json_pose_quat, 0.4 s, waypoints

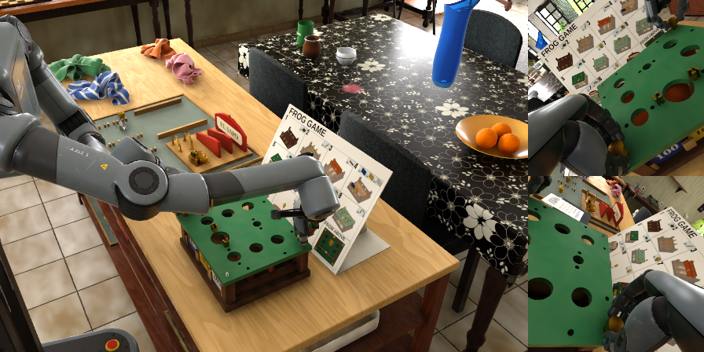R 681 -247 134, -1 0 -100, 25 97 -1, 17, tips 17 31 122, 25 65 124, 6 65 124, -13 40 64. L 428 -54 133, 1 0 -100, -96 -27 -1, 17, tips 17 -31 123, 25 -64 124, 6 -64 124, -13 -40 62. Base. Camera 326 -1125 983, 23 78 -58, 96 -29 -1
{"right": {"position": [0.681, -0.247, 0.134], "rotation": [0.003, -0.127, -0.992, 0.002], "gripper": 0.017, "thumb": [0.017, 0.031, 0.122], "index": [0.025, 0.065, 0.124], "middle": [0.006, 0.065, 0.124], "ring": [-0.013, 0.040, 0.064]}, "left": {"position": [0.428, -0.054, 0.133], "rotation": [0.002, -0.795, 0.606, -0.004], "gripper": 0.017, "thumb": [0.017, -0.031, 0.123], "index": [0.025, -0.064, 0.124], "middle": [0.006, -0.064, 0.124], "ring": [-0.013, -0.040, 0.062]}, "base": [0.000, 0.000, 0.000]}

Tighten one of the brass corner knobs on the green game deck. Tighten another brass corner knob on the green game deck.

{"right": {"position": [0.681, -0.246, 0.133], "rotation": [0.005, -0.380, -0.925, 0.003], "gripper": 0.002, "thumb": [0.021, 0.061, 0.109], "index": [0.024, 0.049, 0.119], "middle": [0.006, 0.048, 0.117], "ring": [-0.013, 0.040, 0.058]}, "left": {"rotation": [0.001, -0.615, 0.788, 0.000], "gripper": 0.002, "thumb": [0.019, -0.051, 0.116], "index": [0.024, -0.051, 0.120], "middle": [0.006, -0.053, 0.119], "ring": [-0.013, -0.040, 0.058]}}
